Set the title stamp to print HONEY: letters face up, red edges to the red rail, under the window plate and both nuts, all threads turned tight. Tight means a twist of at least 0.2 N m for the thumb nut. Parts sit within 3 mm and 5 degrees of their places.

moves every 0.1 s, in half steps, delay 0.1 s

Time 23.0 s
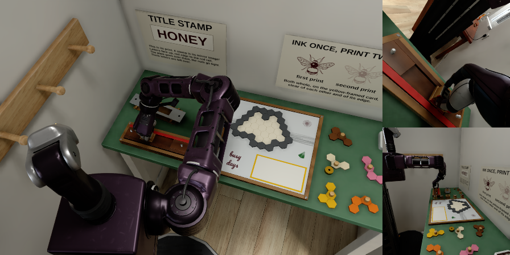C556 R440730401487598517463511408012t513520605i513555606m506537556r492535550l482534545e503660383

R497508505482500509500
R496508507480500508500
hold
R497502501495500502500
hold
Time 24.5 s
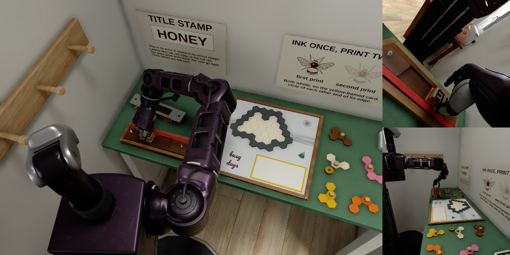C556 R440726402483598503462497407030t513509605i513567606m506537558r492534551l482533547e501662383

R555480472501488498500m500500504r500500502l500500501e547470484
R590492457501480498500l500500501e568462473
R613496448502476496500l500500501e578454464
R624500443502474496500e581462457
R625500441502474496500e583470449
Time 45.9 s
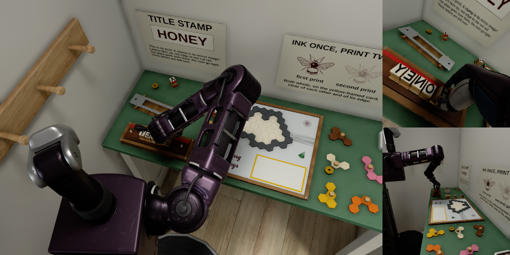C556 R457729396479598496539513591012t513520605i512555606m505537556r492534550l482534545e513645377

R504504502
R505502503
R500504500503498490500
R490506497505498478500e443486522
R484508496510498469500e412484531
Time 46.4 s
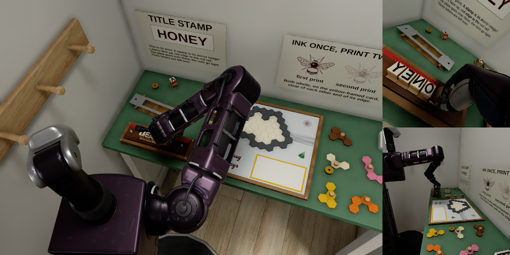C556 R458730397482598496539510592012t512520605i513554606m505537556r492534550l482534545e513646377

R482508495512498468500e406484528
R489506494509500478500e434492518
hold
hold
hold
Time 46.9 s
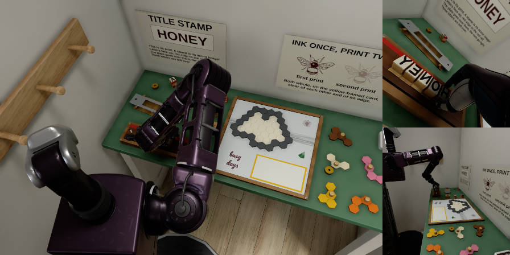C556 R456732396500600502539498592012t512520605i512554606m505537556r492534550l482534545e496644383

hold
R496500498499500502500t500504499i501495499
R498500499500500504500t501500500i500499500
Rt500498500i500502500
R499494497t500496500i499504500
R496478498t500490500i500513499m500500502r500500501l500500501
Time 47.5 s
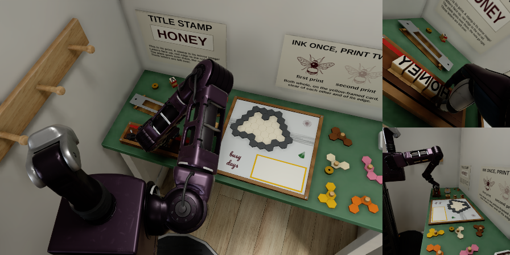C556 R456732396498600502539499592014t513519605i513555606m505537556r492534550l482534545e498644382

R496462498t500488500i500516499r500499502l500500502e494456490
R498456499t500493500i500511499r500499504l500500503e487440486
R496460503t500498500i500504500m500500505e487446486
R489470526r500500503e494466490
R481480553501504498500l500500501e496494498
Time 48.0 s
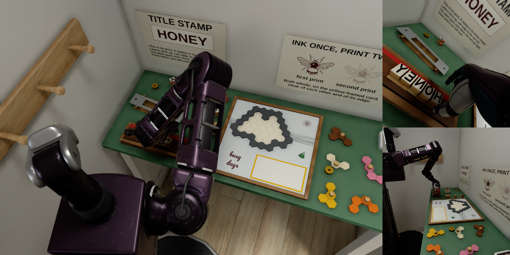C556 R456724396498600502539499592032t512508605i512570605m505537558r492533554l482534548e496635380

R472490589499508497500e487510507
R464496612496510498500m500500501l500499502e471518512
R457498624498508499500e459530517
R457500626498508499500e456544520
R460514615501508498500e457566522
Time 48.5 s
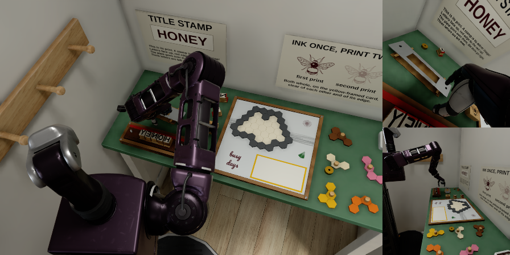C556 R450722418499600501545500590031t512509605i512570606m505537562r492534555l482533550e491637382

R467532598501508498500e458580521
R481544562
R490544528
R497528505502500501500
hold
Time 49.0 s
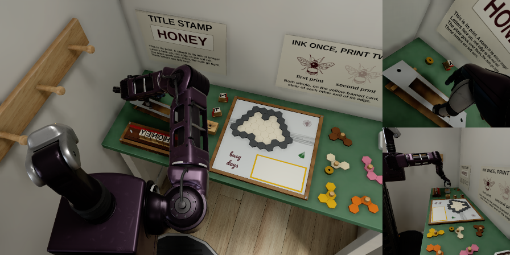C556 R443729438500600500549500587031t512509605i512570606m505537562r492534555l482533550e483652386

hold
R499500497
hold
Ri501501500
Rt500496501i502506501m499501510
Rt500488500i504512500m499511528
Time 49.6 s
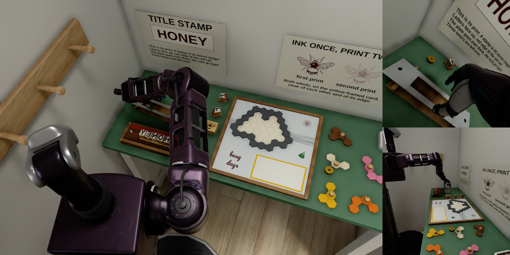C556 R443730438500600500549500587031t512509605i513570606m505537563r492534555l482533550e482653386

Rt500483499i505514499m499537540
Rt500484498i505514498m501549533
Ri504509498m501541516
Rm501523502
Rm500509499
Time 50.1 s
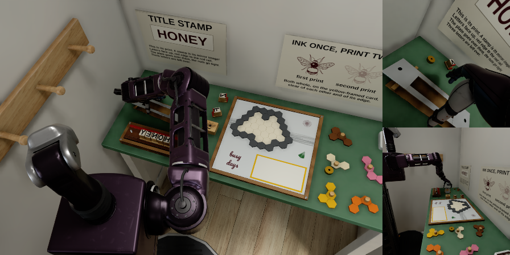C556 R443730438500600500549500587080t512490603i519589604m505584606r492534555l482533550e482653386

hold
Rm500502500
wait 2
R499514497t500510501i500497500m500495500
R499532497i500497500
R499542497i500498500e504544502
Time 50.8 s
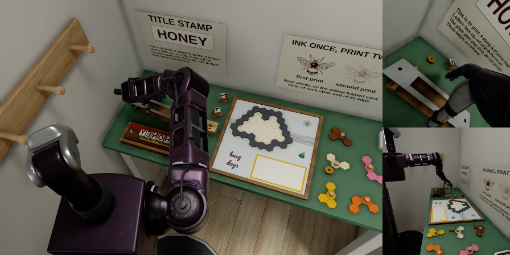C556 R443731438500600500549500587080t512491604i520585606m505589605r492534555l482533550e482653386

R499536497t500506500i501501499m500495500
R501522498t500506500i501503498m500495500
Rt500507500i501504498m500495500
Rt500507500i500508498m500495500
Rt500506500m500495500
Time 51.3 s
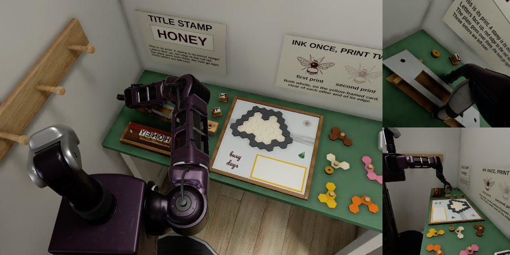C556 R444738438500600500549500587063t513504604i520579607m505581605r492534555l482533550e483660386

Rt500505500m500495500
Rt500505500m500495500
Rt500505500m500495500
Rm500495500
Rt500503500m500495500
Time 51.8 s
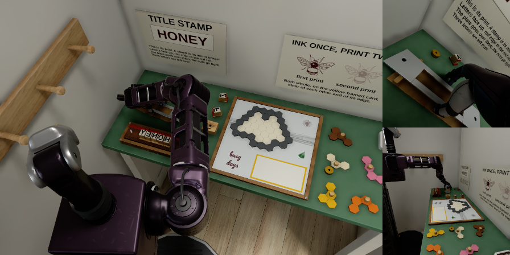C556 R443738438500600500549500587056t513511604i520587605m505573605r492534555l482533550e483660386

Rt500501500i500499500m500499500
Rt500505500i500497501m500498500r500500499l501500499
Rt501510499i500495501m500496499r500500497l501500498
Rt501511499m500494499
Rt501511499i500496501m500493499l501500498
Ri500497501m500491499r500500498l501500498
R498488499t500509499r500500498
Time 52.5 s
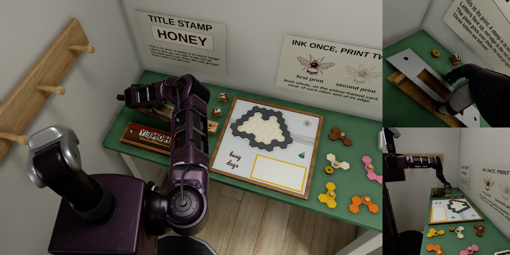C556 R443738438500600500549500587050t513515604i520581606m505573605r492534553l483533548e483660386

R496470498r500500498l500500498
R496448498r500500498l500500498
R497428496
R500426475500498500500r500500498l500500498
R503440438500494500500e534442491
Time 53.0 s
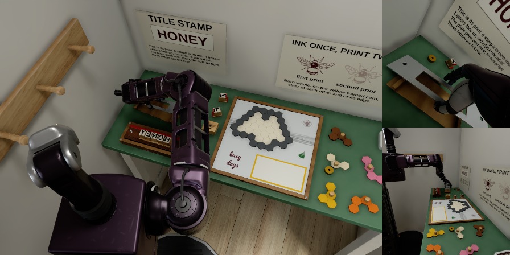C556 R443730438500600500549500587048t513515605i520579607m505573605r492533550l483533545e484655386

R504464398498490499500e538446488
R504484376498488499500e523442487
R503496369498486499500t499509499r499501499l500501499e509446487
R504500371498486499500e491442486
R505506392498490499500e487464491
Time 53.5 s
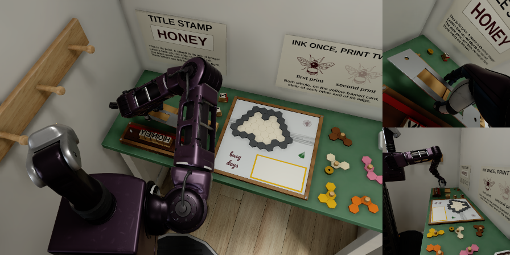C556 R444721418500600500543500590048t514515605i520579607m505573605r492533549l482533544e491641383

R502516427498494499500e485490499
R501520460
R498514486t499509498r500501499l500501500
hold
hold
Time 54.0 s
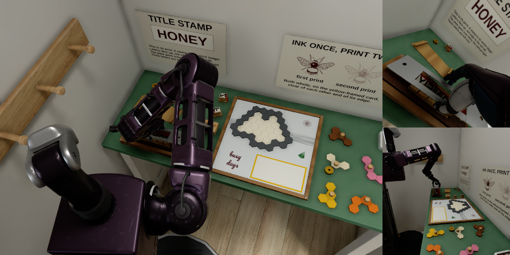C556 R445724399500600500537500593048t513515605i520579607m505573605r491534548l482534543e488638382

hold
R499504497503498506500t499510498i500499499m501490498r500501500
R500508496507496513500i500499500
R502510496509494518500
R502510496509496518500t499511498
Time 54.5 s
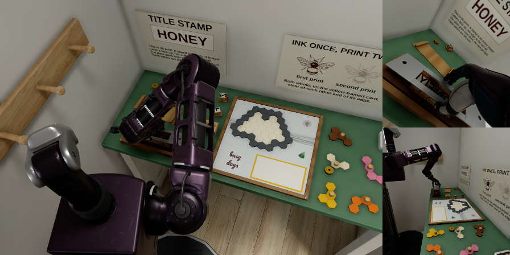C556 R445725399496600502536500593047t513515604i520578607m506573605r492536547l482535543e490639383

R500506496507498513500i500499500
hold
hold
R498500499
hold
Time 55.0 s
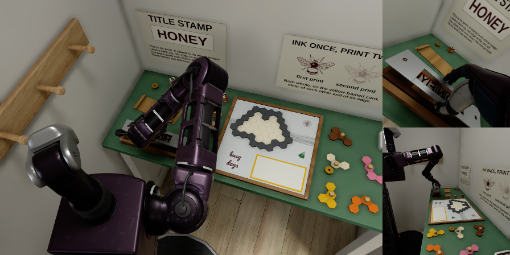C556 R445727399487599506534499594047t512515604i520577607m506573605r492536547l482535543e494642383

hold
R497500501497500492500
R496502500496502487500t501511499
R495502502495504484500e467490503
R496502500494504486500
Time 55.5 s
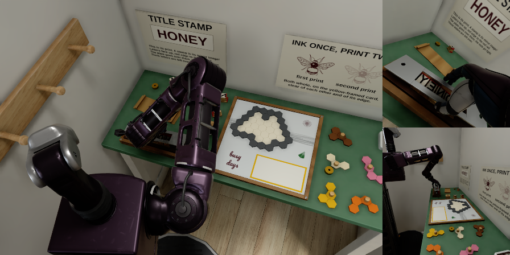C556 R445727399492600505534499594047t512515604i520577607m506573605r492536547l482535543e492642383

hold
hold
hold
R499504497500498500500
R499510497499498502500
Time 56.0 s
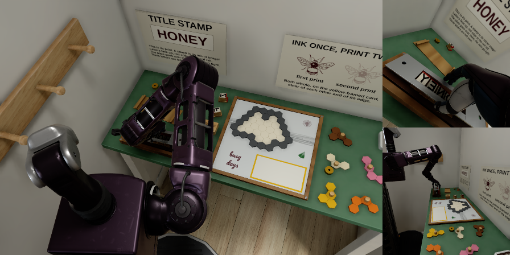C556 R445728399498600502536499593047t513515605i520577607m506573605r492536547l482535543e488641383

R500514496499498502500
R499514497
R499514497
R498514499
R498514499
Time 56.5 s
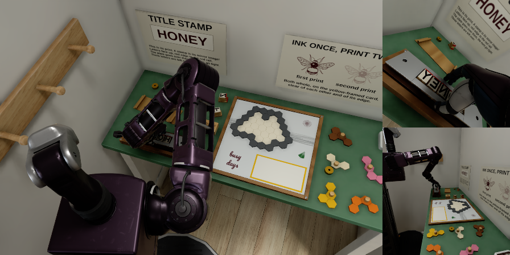C556 R445731399497600501535500594047t513515605i520577607m506573605r492536547l482535543e489643384

R498512499
R499508497
hold
hold
R498500499501500503500t501508498m499492499
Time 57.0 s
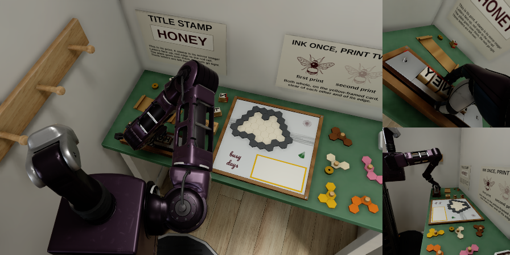C556 R445733399497600502535500594047t513515605i520577607m506573605r492536547l482535543e489646384

R498500499502500505500t500503500m500497500
Rt500499500i500501500m500501500
R499496497t499497500i500503500m501503500
R498478499i500500501e500476496
R498456499i500496500m500502500e503458490
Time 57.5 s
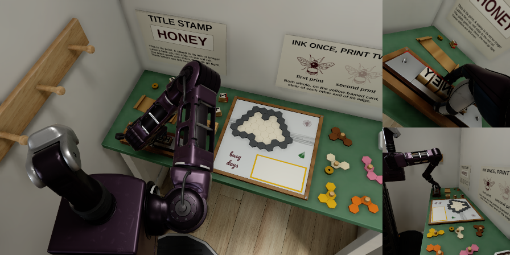C556 R445733399495600502535500594051t513513605i520579607m506574605r492536547l482535543e490646384

R498448499t500492500i500496499m499500500r500500501l500500501
R505452498t500492500i500497498r500498505l500498505
R530464498500496500500r500499504
R564476498499490497500l500499502
R606488497499484497500r500500502l500500501e609476460
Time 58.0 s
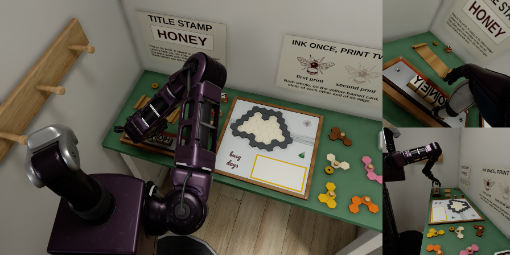C556 R448722399495600502533500594057t513505605i520574606m505575605r492534551l482533547e494637381

R633496495498482499500t500499500i500501500l501500501e651494437
R646498493500480500500e686526408
R651500491500478500500r500500502l501500501e697558373
R651500491501478498500l500500502e684574341
R650500493499480497500r500500502e653582320
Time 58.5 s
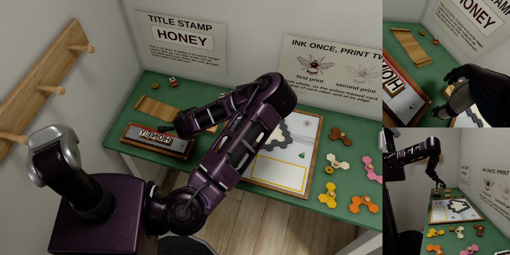C556 R481721398495600501517500599058t513504605i520575606m505575605r492534554l482533549e530639363

R650498490500478496500e613586313
R649498487499478497500e580582316
R649500479501476498500e546572330
R648498471502476496500e522556354
R647498464502476496500e509542376
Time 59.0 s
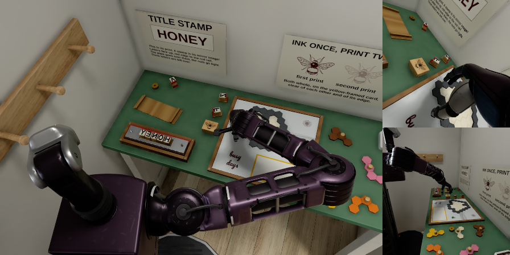C556 R514721395496600499501501600059t513504605i520575606m505575605r492534555l482533550e556658321

R644498458500474496500
R642500448500474496500
R639500442500472496500
R634500434499472497500
R631498431499472497500
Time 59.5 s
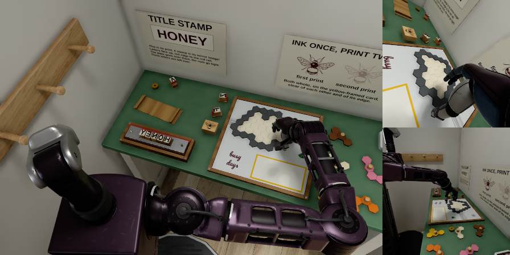C556 R553721382498600500478500597059t513504605i520575606m505575605r492534555l482533550e556666296

R627498429501472498500e496516487
R625502430502472496500e500512504
R607522438499474497500e503504524
R587544451499478497500
R553556471
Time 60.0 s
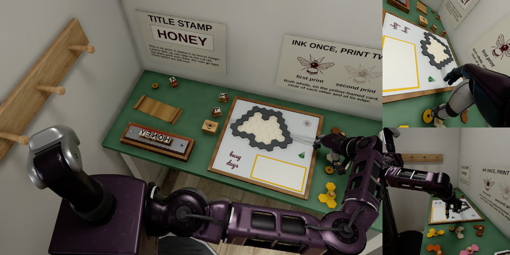C556 R583724365499600500457499590059t513504605i520575606m505575605r492534555l482533550e555669293

R522552489
R501534498
R497514501499500497500e500488509
Re500494504
R497498501
